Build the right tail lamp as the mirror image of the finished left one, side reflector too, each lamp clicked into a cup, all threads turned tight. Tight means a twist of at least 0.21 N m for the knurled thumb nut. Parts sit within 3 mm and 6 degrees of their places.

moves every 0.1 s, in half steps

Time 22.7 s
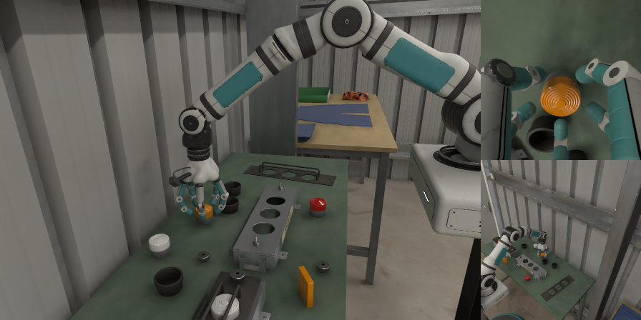C521 R466613453500600500496500600065t500460647i538488647m523533646r477533647l462488646e553497438

Rt500505500i495501500m498496500r503496500l504501500
Rt500505500i495501500l504501500
Rt500505500i495502500m497496500r503496500l504501500
Rt500505500i495502500m497496500r503496500l504501500
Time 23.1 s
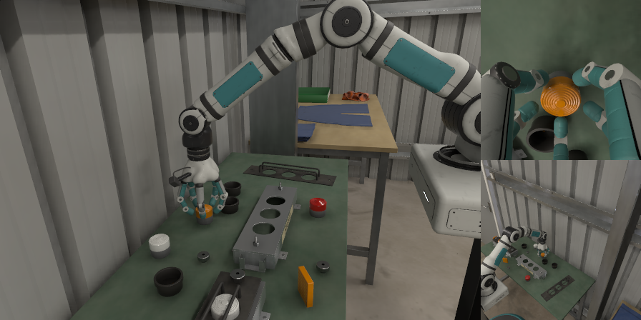C521 R466613453500600500496500600054t500466647i533489647m521529646r479529647l466489646e553497438

Rt500505500i495502500r503496500l504501500
Rt500505500i495502500m497496500r503496500l504501500
Rt500505500i495502500m497496500r503496500l504502500
Rt500500499i499500500r500499500l504502500
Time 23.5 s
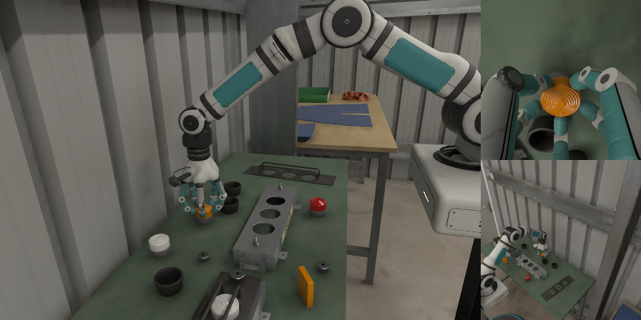C521 R466613453500600500496500600045t500471647i529491647m518525647r482525647l470490646e553497438

Rt500499499m500501500r500500499l504502500
Rt500506498i493502497m497496498r504494497l505501498
Rt500512496i485505493m492489494r509487494l512504494
Rt500517493i478507489m487482490r514481490l520506490
Rt500516493i477507489m487482490r514480489l520507490
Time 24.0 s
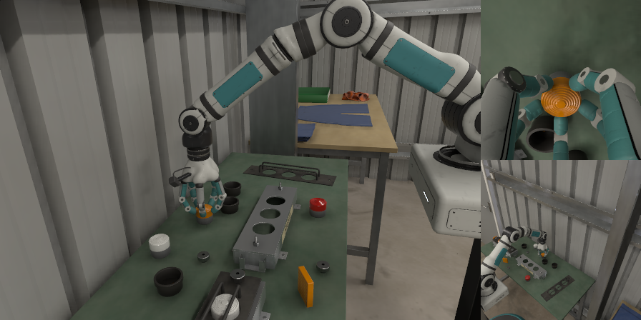C521 R466613453500600500496500600042t500472646i527492646m517524646r482524646l472491646e553497438

R503498501i478507489r514481489
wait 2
R503490501
R505482504501502502500
R509468511502502508500
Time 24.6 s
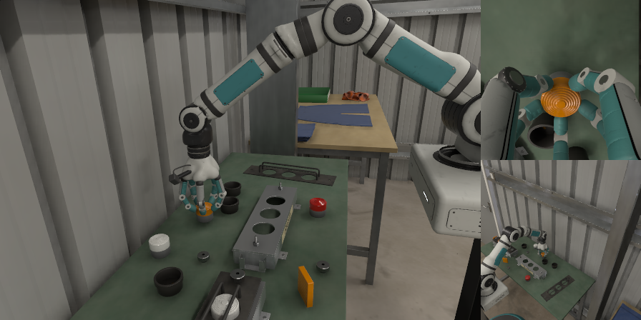C521 R467611454500600500497500600042t500472646i527492646m517524646r483524646l473491646e553496438

R513456523502504515500
R521444536505508525500
R528442549506510531500
R535448565508512530500
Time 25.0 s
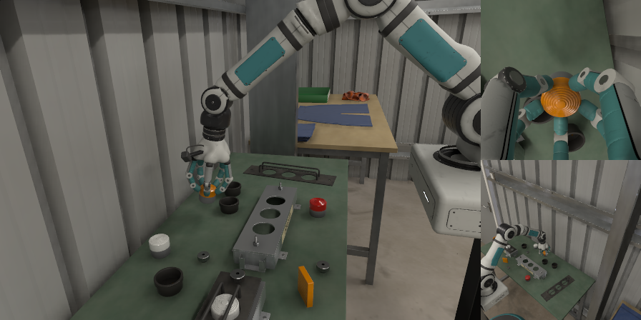C521 R471599463480598505504496600042t500472646i527492646m517524646r483524646l473491646e565484439

R539462579508516526500
R541478587504518514500
R541492587499518498500
R537504585495516484500
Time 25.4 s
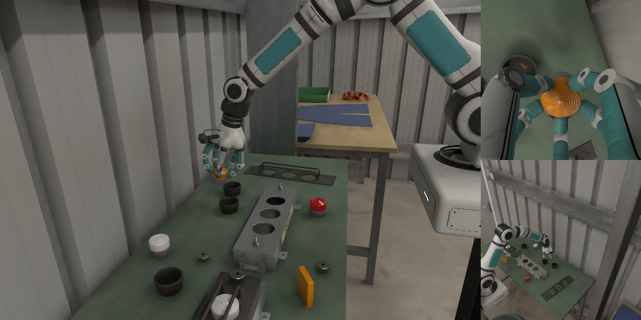C521 R479596481475596509517495598042t500472646i527492646m517524646r483524646l473491646e573477444

R533512578490514475500
R525514564488512472500
R519514549488510472500
R515510530490506478500
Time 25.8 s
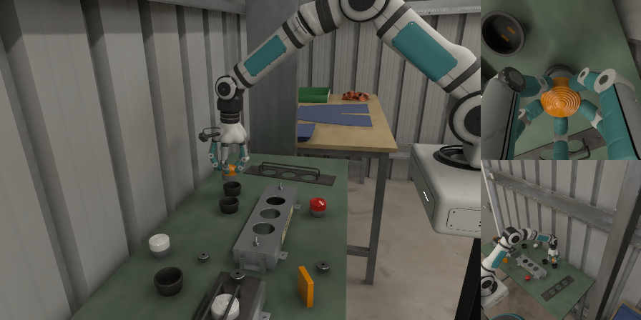C521 R484599494495600502524499597042t500472646i527492646m517524646r483524646l473491646e568485453

R511506519494504485500
hold
hold
R502498499
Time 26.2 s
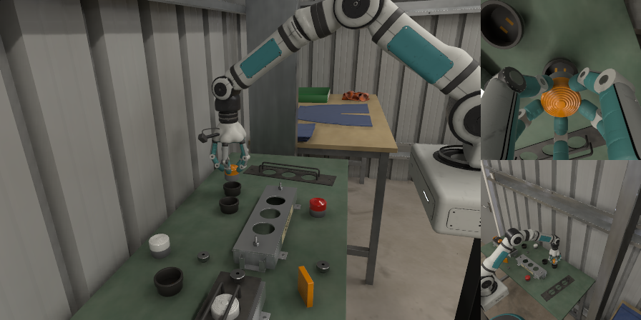C521 R485600496500600500525500597042t500472646i527492646m517524646r483524646l473491646e566488455

Rt500516492m487484490l519508490
hold
hold
R502498499
hold
R502498499
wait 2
R502506499
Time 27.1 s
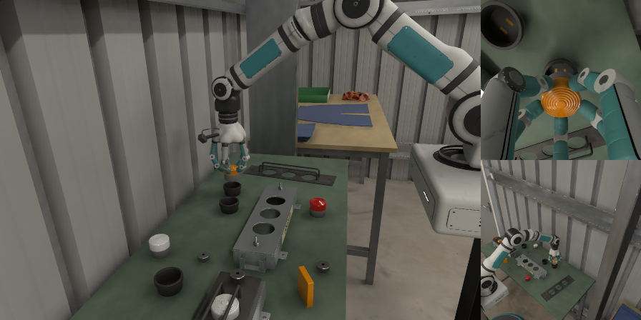C521 R485600495500600500525500597042t500473646i527492646m517524646r482525646l472491646e565488455

R502518499498500501500
R502530499
R503538501
R503538501
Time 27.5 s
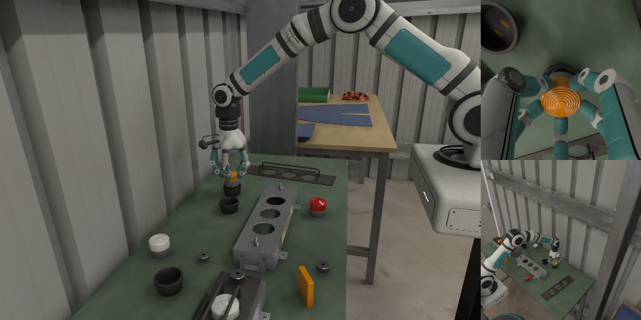C521 R485606495500600500525500597042t500473646i527492646m517524646r482525646l472491646e564491456

R503536501
R502532499i479506490r513480489l518508491
R503528498
R503524498
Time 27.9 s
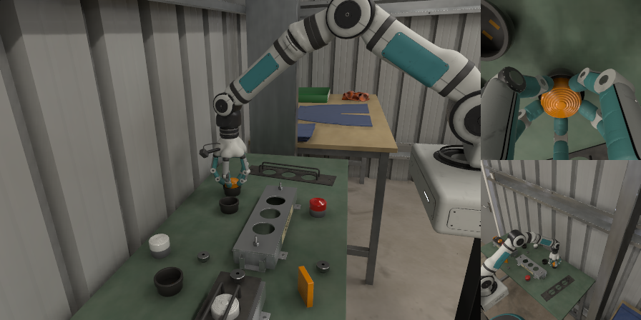C521 R485612495499600500525500597042t500473646i527492646m517524646r482525646l473492646e562493457

R503528498t500515493i479506489m488482490r514481489l519506490
hold
hold
R503512498
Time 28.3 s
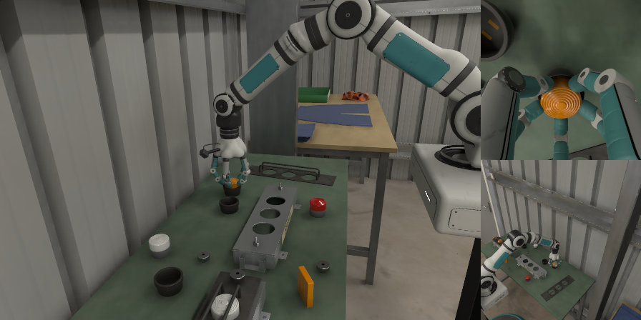C521 R485612495499600500525500597042t500473646i526492646m517524646r482525646l473491645e561494457

R503498498
R503490498
R505482497
R510464494503500505500
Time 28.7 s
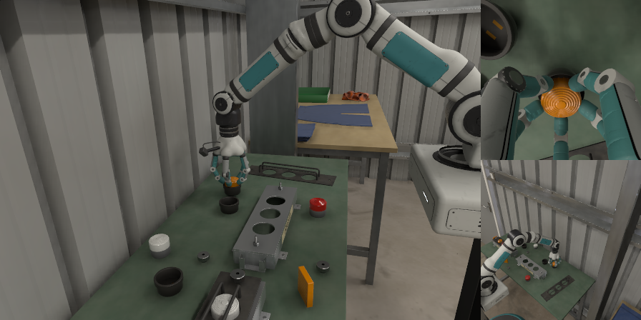C521 R485610495499600500525500597042t500473646i527492646m517524646r483525646l473491645e562493457

R518450487506498510500
R529440474509496520500
R540436461513496527500
R553442448513494527500
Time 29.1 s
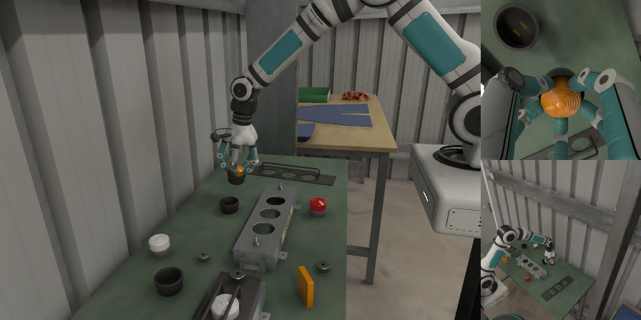C521 R492597488483598508523496597042t500473646i527492646m517524646r483525646l473491645e575478449

R562454439511494524500
R568472433505492513500
R570488430501492502500
R568502433493492488500
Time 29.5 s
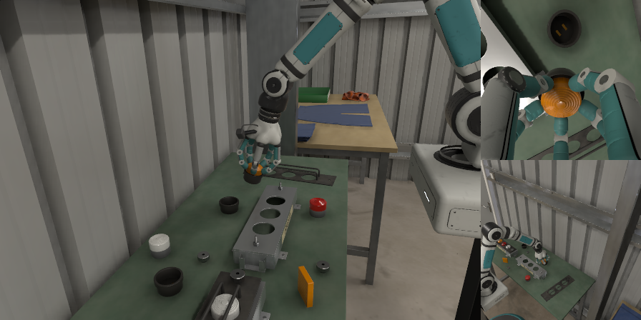C521 R506592473475596510518494598042t500473646i527492646m517524646r483525646l473491645e592466439

R561510437489492476500
R549514449487494470500
R538514462489494469500
R525510476491496477500
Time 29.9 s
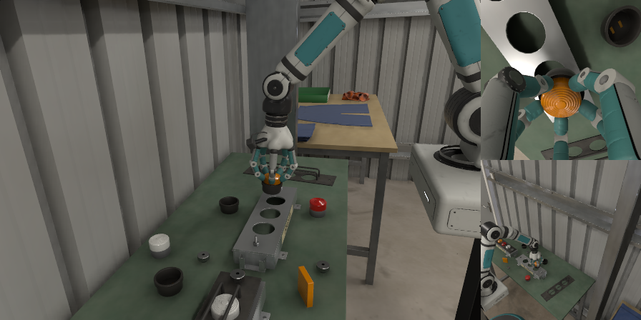C521 R516595463495600502512499599042t500473646i527492646m517524646r483525646l473491645e592465437

R515506487494498485500
R509502495
R504500500
R503498501
hold
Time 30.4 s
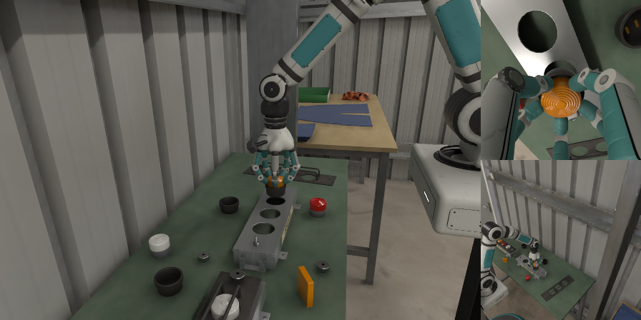C521 R517596461500600500512500599042t500473646i527492646m517524646r483525646l473491645e590466437

hold
R503504501
R502512499
R502522499
R502528499
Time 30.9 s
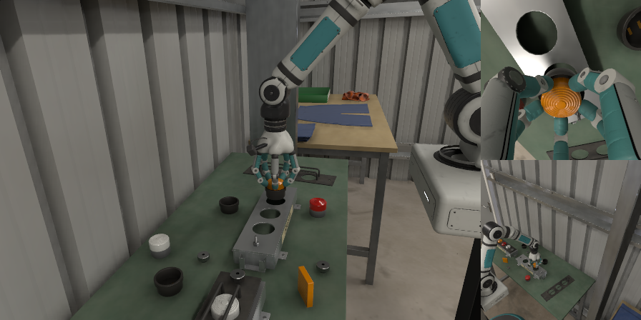C521 R517599461500600500512500599042t500473646i527492646m517524646r483525646l473491645e588467438

R503528501
R503526501500500500500
R503524501
R503520501
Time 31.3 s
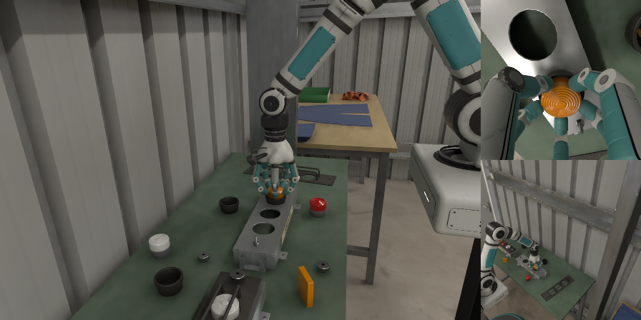C521 R517605461500600500512500599042t500473646i527492646m517524646r483525646l473491645e584469439

R503516501
R503510501
hold
hold
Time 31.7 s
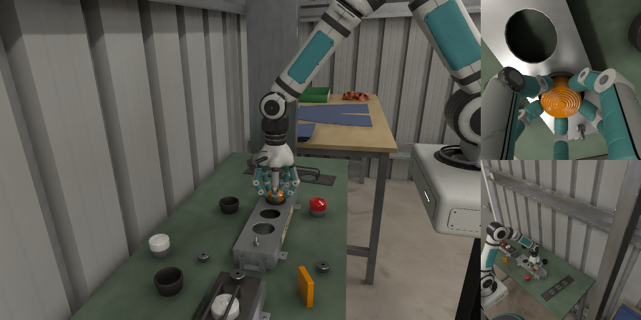C521 R517607461500600500512500599042t500473646i527492646m517524646r482525646l473491645e583470439

R503502501
R503500501t500512495i484505493m490487493r510485493l515504494
Rt500504498i494502498m496495498r504495498l505502498
R503500501t500499500i501500500m501500500r500501500l500500499
Rl499500500
R503500501m500501500r500500499
Rt500499500i501500500m500501500r500500499
Rt500497500i502499500m501502500r498502500l498499500
Rt500493500i506498500m504504500r497504500l494498500
Ri506498500m503504500r497504500l493498500
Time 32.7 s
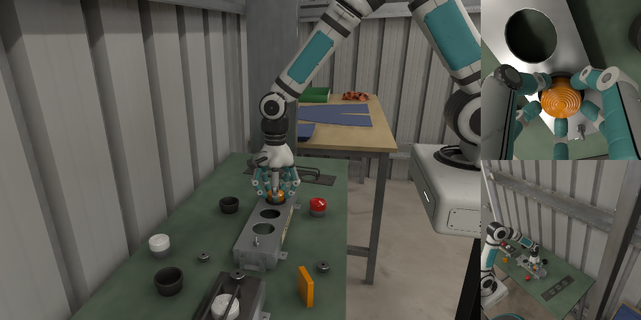C521 R517607461500600500512500599051t500468646i531491646m520527646r480528646l469490646e583470439

Ri504498500r498502500l496499500
R503496501m500501500
R503490501l501500500
R504484500t500497500i503499500m502502500r499502500l498499500
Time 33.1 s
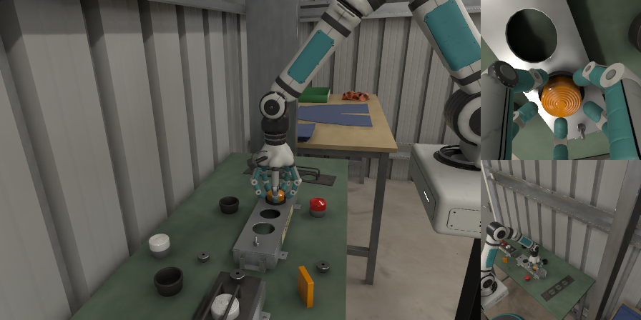C521 R517607461500600500512500599057t500464646i534489646m521530646r478530646l465489646e584470439

R515474498502502503500t500496500i504499500m502503500r498503500l497499500
R532468495501502506500l497499500
R554466494502502508500l498499500
R574470492501504506500l499499500
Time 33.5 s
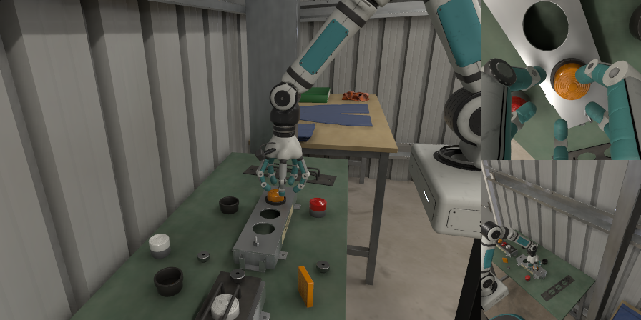C521 R524601460496600501513499599064t500460646i538488647m523532646r476533646l462488646e593465436

R585480488502506503500l500500501
R590492488501506502500
R579502489500504500500
R562506492500504500500
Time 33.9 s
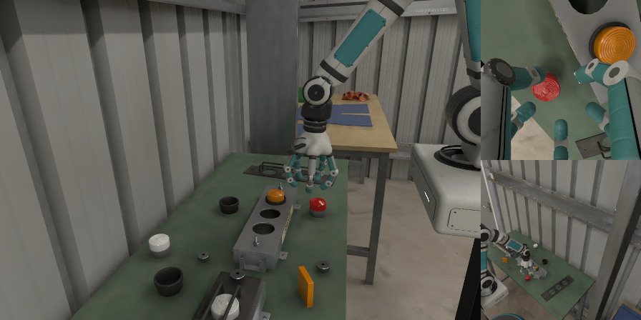C521 R542599457494600502517499599065t500460646i538488647m523533646r476533646l462488647e609460432

R541504495
R524502498
R512502500
hold
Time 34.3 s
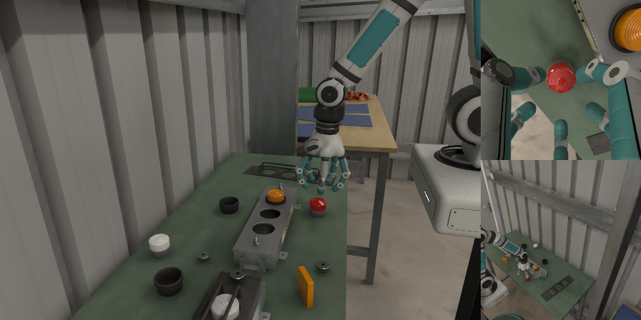C521 R548599457494600502518499598065t500460646i538488647m523533646r476533646l462488647e613459430

hold
hold
R499508503499500498500
R499520503498500497500
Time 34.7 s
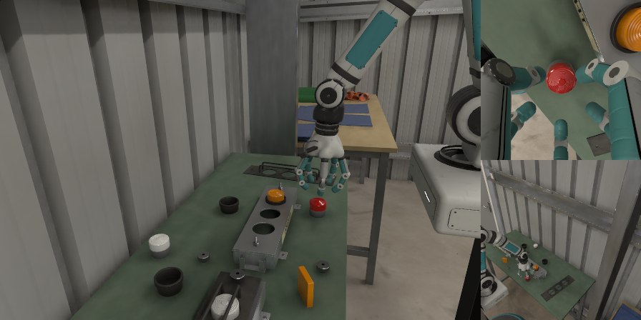C521 R548601457495600502518499598065t500460646i538488647m523533646r476533646l462488647e612459431

R498534504497502495500
R496542505499502494500
R496544505499500494500
R498540501498500497500
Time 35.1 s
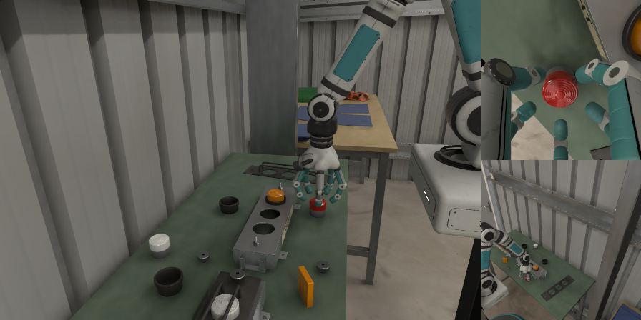C521 R547610457500600500519500598065t500460646i538488647m523533646r476533646l462488647e601462435

R501528502499500498500
R501514502
R503504501
hold
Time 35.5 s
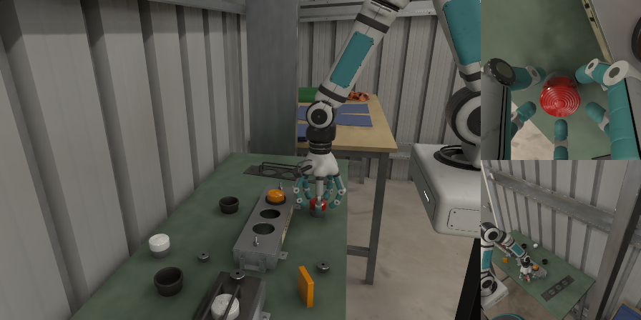C521 R547613457500600500519500598065t500460646i538488647m523533646r476533646l462488647e596464437

hold
Rt500501500i498500500m500499500l502501500
Rt500504500i495501500m498496500r502497500l505502500
hold
Rt500504500i495502500m497496500l505501500
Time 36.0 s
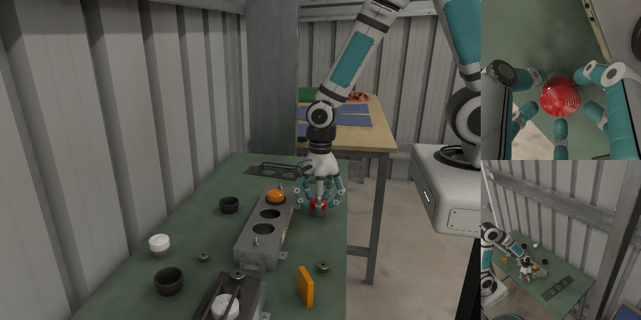C521 R547613457500600500519500598059t500463646i535488647m522530646r477531646l465489647e596464437

Rt500504500i495502500m497497500r502497500l505501500
Rt500504500i496502500m497497500l505501500
Rt500504500i495502500m497496500r502497500l505502499
Rt500504500i495502500r502497500l505502499
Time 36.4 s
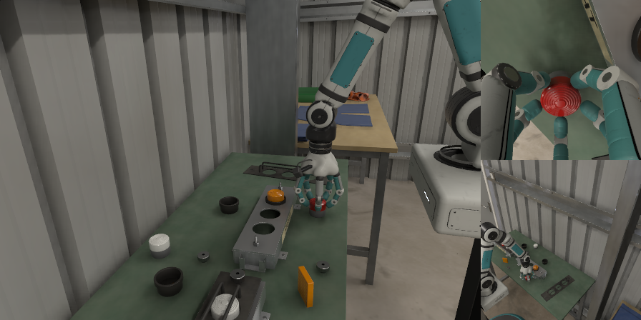C521 R547613457500600500519500598052t500467646i530490647m519527646r479529646l470490647e596464437

Rt500504500i495501500m498496500l505502500
Rt500504501i500500499m501500500r502497501l501500500
Rt500499501r502497501
Rt500499500i501500499r503497500l500500499
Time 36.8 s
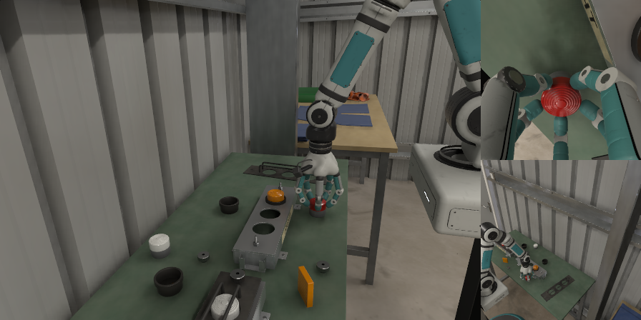C521 R547613457500600500519500598046t500470647i529491647m519526647r481526647l471491647e596464437

Rt500504498i495501498m497496498r502497498l506501498
Rt500511496i487504495m492489495r507490495l514504494
Rt500516493i479507491m487483491r511484491l521507490
Rt500516493i478507490m487482490r512482490l522507489
hold
Rr513483490
hold
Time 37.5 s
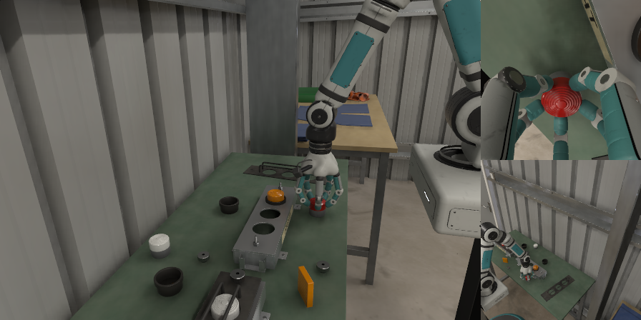C521 R547613457500600500519500598042t500472646i527491646m518524646r483524646l473492646e596464437

hold
R500490500
R498480501499500503500
R488464503503500510500
R473448506507498517500
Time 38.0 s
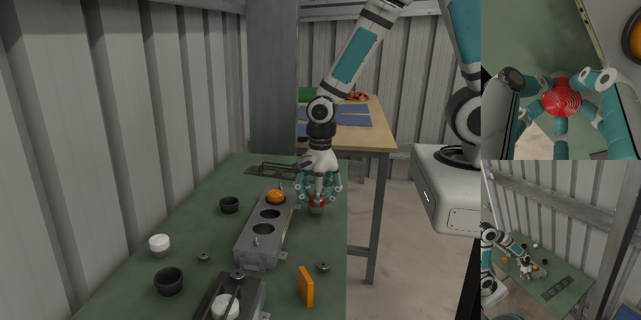C521 R545609458497600501519499598042t500472646i527491646m518524646r483524646l473492646e600462435

R454434508511496526500
R435428512514496536500
R416436514515496538500
R402450517514496536500
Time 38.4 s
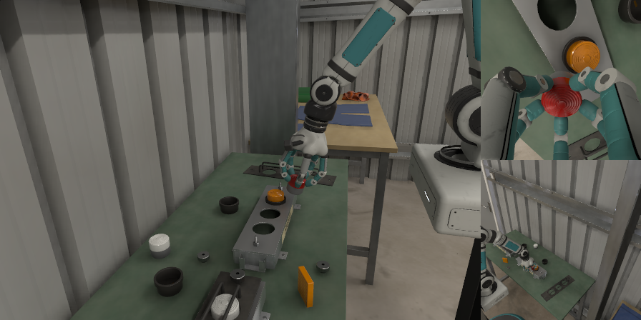C521 R531595460473596510517494598042t500472646i527491646m518524646r483524646l473492646e611459430

R391468519509496527500
R387484521506494518500
R392502521501494502500
R398514519495496487500m487483490l521508489
